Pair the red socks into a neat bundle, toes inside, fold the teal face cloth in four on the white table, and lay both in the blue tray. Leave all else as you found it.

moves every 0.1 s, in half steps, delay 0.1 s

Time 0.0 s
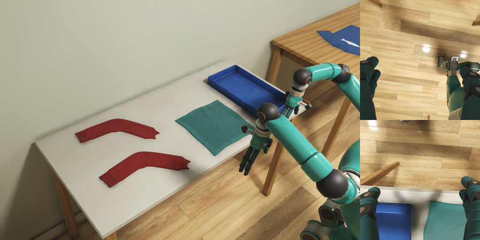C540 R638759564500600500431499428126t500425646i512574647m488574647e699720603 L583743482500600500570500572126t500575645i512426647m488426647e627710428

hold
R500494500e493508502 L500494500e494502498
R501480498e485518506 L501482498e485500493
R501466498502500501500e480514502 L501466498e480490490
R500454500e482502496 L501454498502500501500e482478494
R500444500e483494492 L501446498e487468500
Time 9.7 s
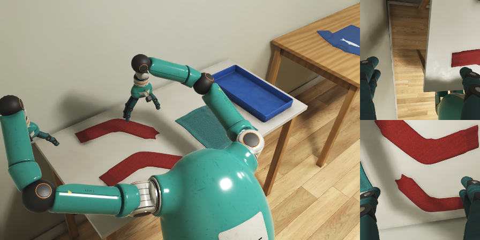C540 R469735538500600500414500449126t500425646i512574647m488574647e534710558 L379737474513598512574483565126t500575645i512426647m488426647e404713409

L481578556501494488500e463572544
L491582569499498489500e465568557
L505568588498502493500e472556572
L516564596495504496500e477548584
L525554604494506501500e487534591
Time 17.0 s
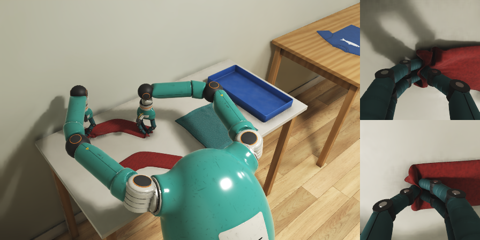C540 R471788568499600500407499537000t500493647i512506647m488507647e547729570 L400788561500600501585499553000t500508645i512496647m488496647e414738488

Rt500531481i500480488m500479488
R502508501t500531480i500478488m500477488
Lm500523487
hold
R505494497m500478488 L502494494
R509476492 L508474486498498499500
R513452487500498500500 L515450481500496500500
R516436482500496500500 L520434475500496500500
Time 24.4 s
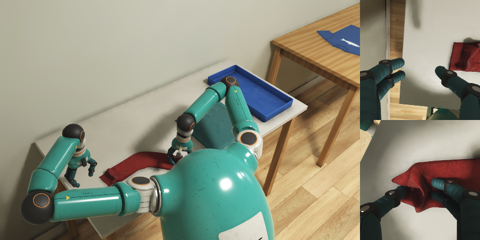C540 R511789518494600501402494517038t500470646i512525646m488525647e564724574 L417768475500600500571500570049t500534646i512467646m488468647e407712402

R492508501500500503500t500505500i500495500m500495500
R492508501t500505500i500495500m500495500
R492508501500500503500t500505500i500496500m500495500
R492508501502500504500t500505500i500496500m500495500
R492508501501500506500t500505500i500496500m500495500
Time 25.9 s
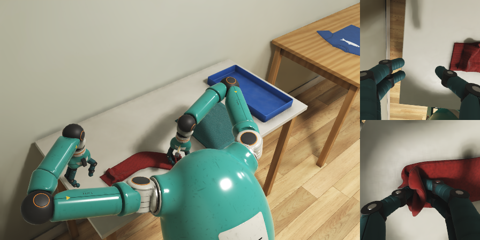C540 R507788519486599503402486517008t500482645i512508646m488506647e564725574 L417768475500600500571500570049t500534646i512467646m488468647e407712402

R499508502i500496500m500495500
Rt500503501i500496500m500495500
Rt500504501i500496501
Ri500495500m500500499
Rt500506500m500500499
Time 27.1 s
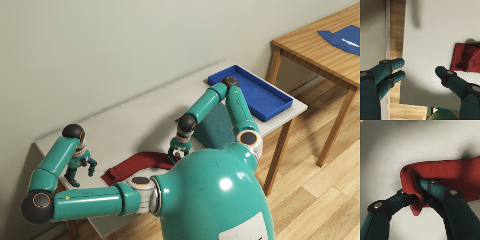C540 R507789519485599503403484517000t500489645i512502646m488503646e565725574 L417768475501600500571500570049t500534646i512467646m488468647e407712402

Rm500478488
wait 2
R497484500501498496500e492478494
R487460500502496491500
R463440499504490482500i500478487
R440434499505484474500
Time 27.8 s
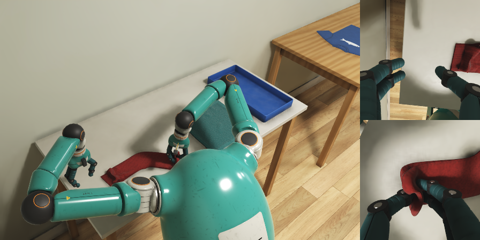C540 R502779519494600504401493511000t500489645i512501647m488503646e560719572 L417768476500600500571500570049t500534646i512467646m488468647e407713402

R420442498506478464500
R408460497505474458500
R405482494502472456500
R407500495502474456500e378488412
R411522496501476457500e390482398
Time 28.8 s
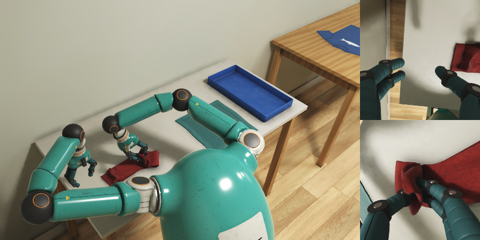C540 R469783518547588512415548479000t500489645i512501646m488502646e510718538 L417769476500600500571500570049t500534646i512467646m488468647e407713402

Re500498500
hold
hold
R494498501499502507500 Lt500498500i500503500m500502500
R490498497497502513500t500519490i500487492m500488493 Lt500496499i500502500m500503499
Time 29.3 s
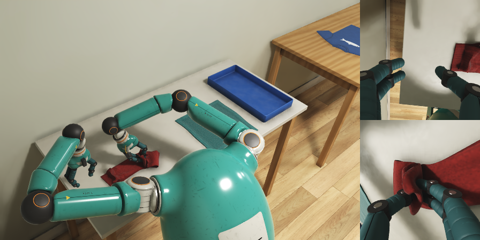C540 R468783518545589512414546478000t500489645i512501647m488502646e511718538 L417768476501600500571500570048t500533646i512468646m488468647e407713402

R485496496494500521500t500502497i500506498m500506498 Lt500498500i500502500m500502500
R481498495492500529500t500488500i500519500m500520500 Lt500495499i500503499m500504499
R474498495491500534500t500485501i500522501m500522501 Lt500501500i500501500m500500501
R468498492491500534500t500484502i500521501m500520502 L503500502t500501500m500499500
R465496490491500531500t500493501i500511501m500509501 L513500513
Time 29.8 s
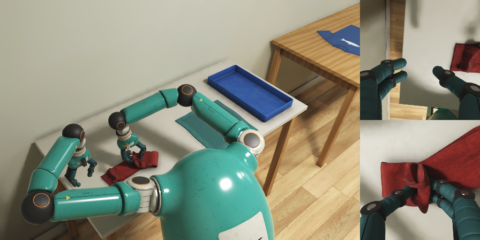C540 R460782516518598505405518476032t500474646i512523647m488525647e517715545 L417768476501600500571500570044t500531645i512470646m488470647e407713402

R463488492492498527500i500504500m500502500e516488512 L526500525
R472462496494484518500 L536498536
R486438504495468506500i500499500 L540498539
R506432538496456502500 L543498542
R524440573497446500500 L547498544e474518571
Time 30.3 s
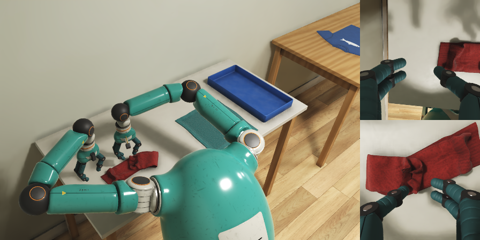C540 R456771518506600502410506456034t500474646i512525647m488525647e521711548 L426768484500600500571500570044t500531645i512470646m488470646e400718415

R540464601496440499500 L545498543e480514568
R550488611494440501500 L540498537e485514562
R554500616496440502500 L531498529
R554500619497438500500 L526498525
R554500616497438500500e571514543 L514500514
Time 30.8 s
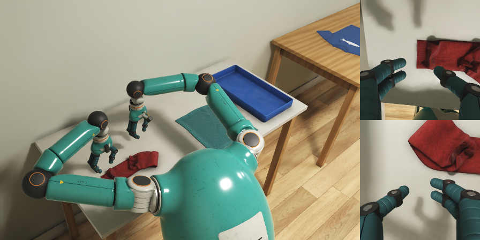C540 R469766547504600501448503415034t500474646i512525647m488525647e539713563 L436767494500600500571500570044t500531645i512470646m488470646e397721432

R555500617497438500500e570514537 L505500504
R554500616499438502500e565514531
R551498616499438502500e560514524
R552500618499438502500e552518521
R554498616499438502500e540514517
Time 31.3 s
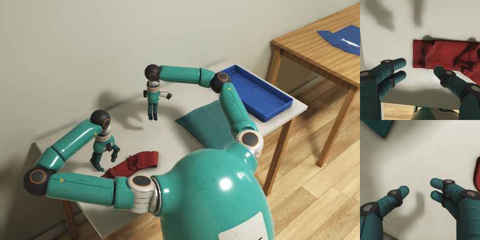C540 R483766579501600500502500400034t500474646i512525647m488525647e556717571 L437767494500600500571500570044t500531645i512470646m488470646e397722433

R550500608499442502500e533508510
R545500599499446502500
R538500584500454500500
R531500565500464500500
R517500536502478501500
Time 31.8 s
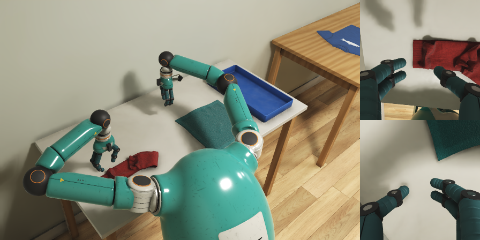C540 R495766604500600499545499411034t500474646i512525647m488525647e562720573 L437767494500600500571500570044t500531645i512470646m488470646e397722433

R504500514502492501500
hold
hold
L502526501501500498500
L504554501502500497500
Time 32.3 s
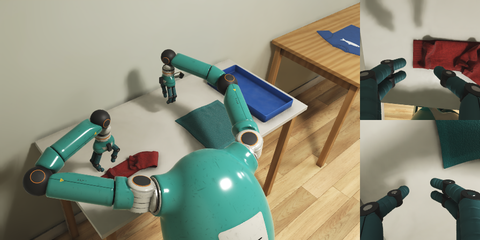C540 R495766606500600500549500413034t500474646i512525647m488525647e562720573 L437769494501600500571499570044t500531645i512470646m488470646e397722432

L504564501502500497500
L504562501504500498500
L504554501504500498500
L502546501502500497500
L500536500
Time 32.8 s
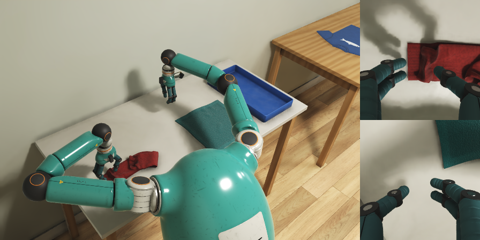C540 R495766606500600500548500413034t500474646i512525647m488525647e562720573 L438786495504600503571496570044t500531645i512470646m488470646e396727430

L500528500501500498500
L500514500
hold
L500502500
hold
Lt500497500i500503500m500504500
L502504501t500496500i500504500
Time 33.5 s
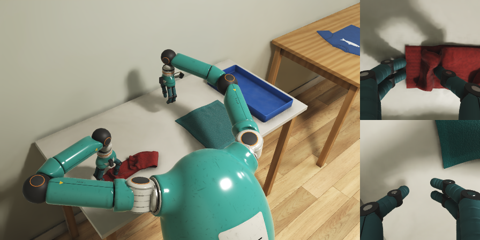C540 R495766606500600500548500413034t500474646i512525647m488525647e562720573 L438788495504600503571495570044t500531645i512470646m488470646e396728430

L503506502t500496500m500504500
R500500500 L505506504501500498500t500496500i500504500m500504500
L505506507t500496500m500504500
R500500500 L505506507t500496500i500504500m500504500
L506506505502500497500t500496500i500504500m500504500
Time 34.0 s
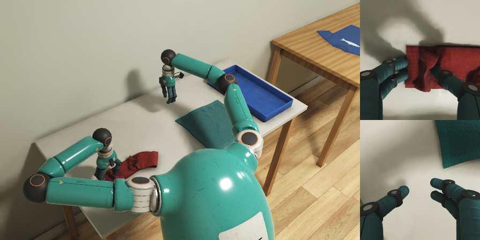C540 R495766605500600500548500413034t500474646i512525647m488525647e562720573 L439788496504600504571495570033t500524645i512473646m488475646e395728431

L506506505t500496500m500504500
L506506505502502497500t500496501i500504501m500504501
L507506508502502497500t500496501m500504501
L505506507504500495500t500496500i500504500m500504500
L506506505t500495500i500505500m500505500
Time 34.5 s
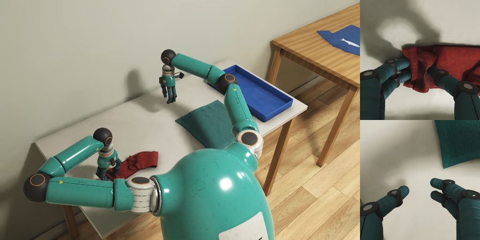C540 R495766605500600500548500413034t500474646i512525647m488525647e562720573 L440788497506600506571492570024t500519646i512476646m488479647e395728431

L506508505504500495500t500495500m500505500
L506506505504500495500t500495500i500504500m500505500
L506506505505500494500t500495500i500504500m500504500
L505506504505500494500t500495500i500504501m500504500
L505506504505500494500t500495500m500504500
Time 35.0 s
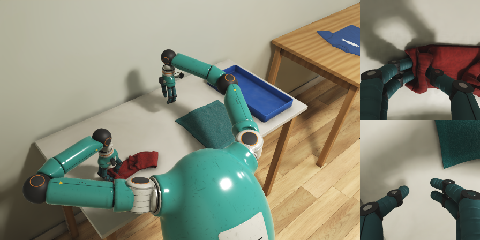C540 R495766605500600500548500413034t500474646i512525647m488525647e562720573 L441788498509599509571487570012t500512646i512482646m488485646e396728430

Lt500495500i500503501m500504501
Lt500494500i500504501m500504501
Lt500494499i500504500m500505500
Lt500493499i500505500m500506500
Lt500498499i500505500m500506500
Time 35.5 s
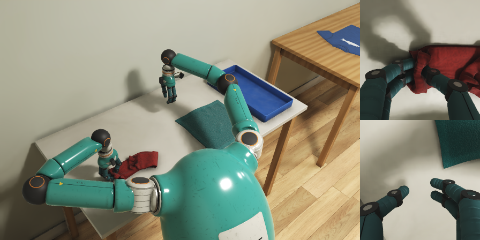C540 R495766605500600500548500413034t500474646i512525647m488525647e562720573 L441788498511599511570485569004t500508647i512486647m488488647e396728429

Li500505500m500506500
Li500506500m500502499
Li500506500
Li500506500
Li500507500
hold
Lt500494498i500504499m500503499
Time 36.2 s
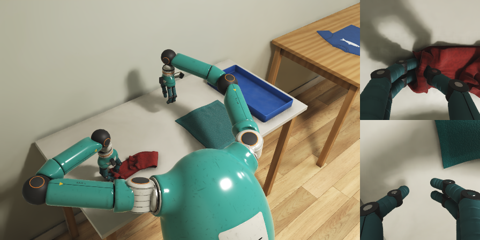C540 R495766605500600500548500413034t500474646i512525647m488525647e562720573 L441788498510599511570485570003t500510647i512491648m488489647e396728429

Lt500485493i500510495m500510496
L503498502t500476487i500518491m500518492
L508476503499502502500t500469481i500523488m500523489
L515452510498506506500t500470481m500522489e499488530
L529434518496512515500i500523488
L546432529491518524500
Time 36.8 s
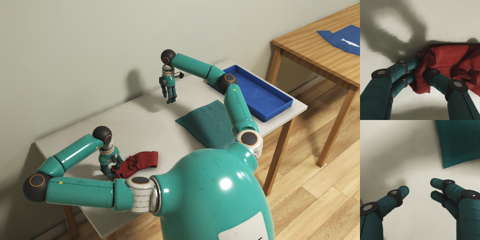C540 R495766605500600500548500413034t500474646i512525647m488525647e562720573 L444781500508599510573488567000t500508646i512491647m488491646e396726436

L563442539486524530500
L574454545483528535500t500472482e549472684
L580468547482528536500e574442671
L579484545482528536500e595430648
L579500545479530537500e611434633
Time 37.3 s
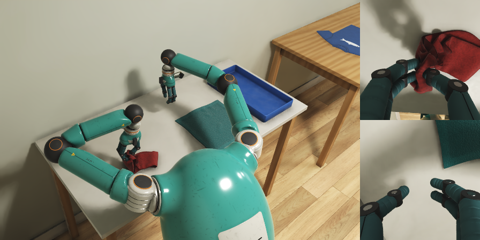C540 R495766606500600500548500413034t500474646i512525647m488525647e562720573 L461769510478598498585520548000t500507645i512491647m488491646e411717480

L574516545477528533500e619448614
L567534540478524528500e621460592
L554544532483518522500e605472567
L535546520489512514500e573486543
L517538511495508506500e543496523
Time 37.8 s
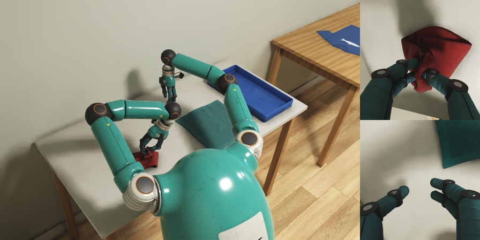C540 R495766606500600500548500413034t500474646i512525647m488525647e562720573 L477776520451586487583550524000t500506645i512491647m488491647e439707502

L505520504e517498508
hold
hold
hold
hold
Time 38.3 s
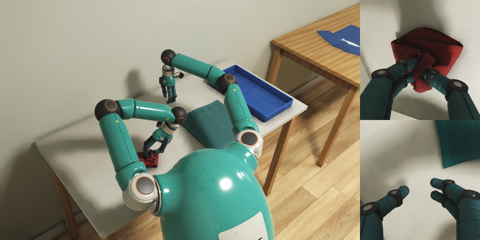C540 R495766605500600500548500413034t500474646i512525647m488525647e562720573 L478779521450586487583552521000t500506645i512491647m488491647e441707503

hold
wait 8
R497500495 L504498501502500494500t500475485i500522489m500520490
R491500488 L510496503503500487500t500489493i500510494m500509495
R490500484 L515496504505500478500t500509499i500493498m500493499
R490500484 L519496505508500471500t500519500i500485499m500485500
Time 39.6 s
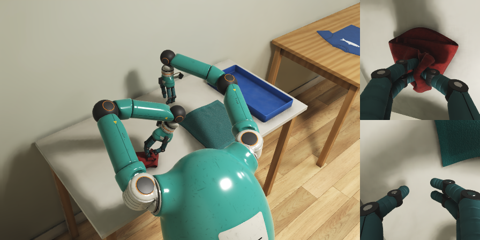C540 R494766603500600500548500413034t500474646i512525647m488525647e562720573 L480779521458590489587543522001t500508644i512490646m488490646e438707501

R488500486 L525498507510500465500t500520501i500484500m500483501
R490500487 L531500509510500462500t500516501i500487501
R491500488 L538502510510500462500t500505500i500495500m500495500
R493500489 L540500511508500463500i500499500
R495500493 L538492510508500471500t500498500i500501500m500501500
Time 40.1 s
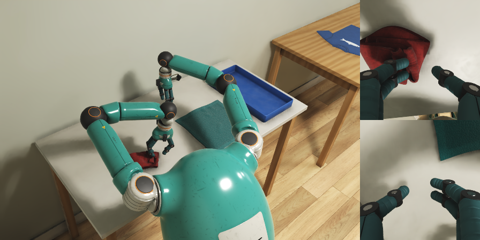C540 R491766600500600500548500413034t500474646i512525647m488525647e561720573 L490779524490600497596510524036t500527645i512475646m488474646e428712496

L533482510506496479500
L521458512503478490500e503476492
L504438518501456496500e506460487
L471442541500438500500e498464480
L441460563500428500500
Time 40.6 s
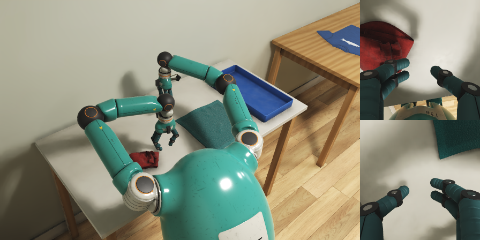C540 R491766600500600500548500413034t500474646i512525647m488525647e560720573 L493768529500600500586500551034t500526645i512475646m488475647e427706493

L421482578500422500500
L412494583500418500500
L410500582499420502500
L413500582499420502500
L413502582500420500500e512504514
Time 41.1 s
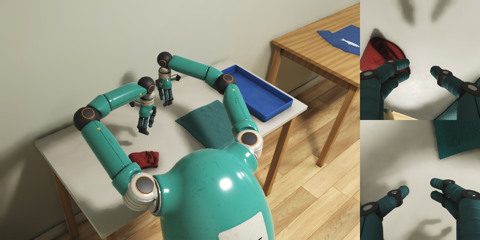C540 R491766600500600500548500413034t500474646i512525647m488525647e560720573 L470765551501600499528500596033t500526645i512475646m488475647e425708492

L413502582502420501500
L415500578500424503500
L422500573500430503500
L436500562502440501500
L450500547502452501500
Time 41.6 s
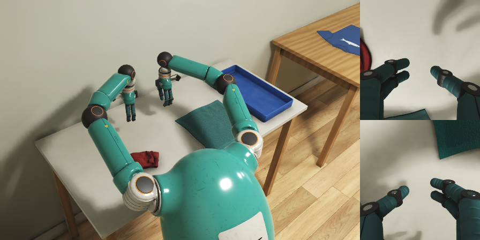C540 R491766600500600500548500413034t500474646i512525647m488525647e560720573 L449765571501600499462501592033t500526645i512475646m488475647e432711499

L472500526502474501500
L491500508
L499500502
hold
hold
hold
